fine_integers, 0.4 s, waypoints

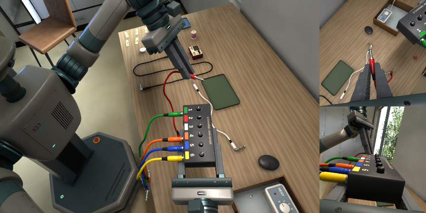R 695 39 1078, -34 94 0, 94 34 3, 70. L 609 217 1104, 47 -9 -88, -19 -98 0, 11. Camera 777 -232 1601, -33 50 -80, 91 38 -14
69543,3908,107801,-9262,-13689,-9695,6996,60888,21686,110417,29871,-2782,7591,1135

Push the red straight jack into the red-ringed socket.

69544,3836,107892,-9302,-13626,-9649,6000,57280,8334,115814,30800,3137,7962,40
